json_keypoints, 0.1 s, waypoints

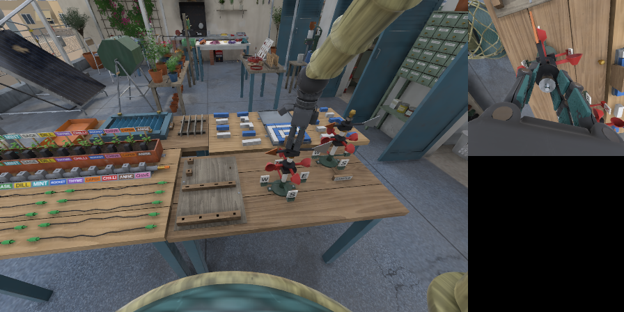R 661 -229 283, -1 1 -100, 91 -41 -1, 36. Base. Camera 134 0 676, 75 0 -66, 1 -100 0
{"arm": {"points": [661.5, -229.7, 403.1, 635.1, -217.4, 283.4, 686.0, -240.3, 282.8]}, "base": [0.0, 0.0, 0.000]}

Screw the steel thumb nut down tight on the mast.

{"arm": {"points": [661.8, -230.0, 404.7, 633.9, -236.6, 284.9, 687.4, -220.9, 284.5]}}
